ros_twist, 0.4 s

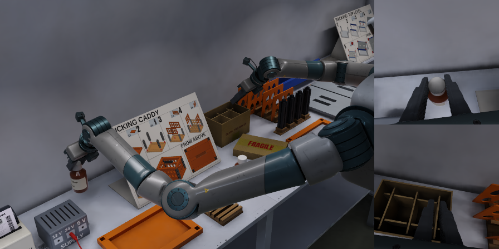R 750 -232 155, 64 -2 -77, -3 -100 0, 12. L 860 526 168, 65 -2 -76, -2 -100 0, 33. Base. Camera -241 1135 985, 60 -63 -49, -74 -67 -3

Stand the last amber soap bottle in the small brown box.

right_twist: {linear: {x: -0.160, y: 0.192, z: 0.032}, angular: {x: 0.00, y: -0.01, z: 0.56}}
right_gripper: {position: 0.012}
left_twist: {linear: {x: -0.117, y: -0.069, z: 0.189}, angular: {x: 0.00, y: 0.00, z: -0.12}}
left_gripper: {position: 0.000}
cmd_vel: {linear: {x: 0.000, y: 0.000}, angular: {z: 0.000}}
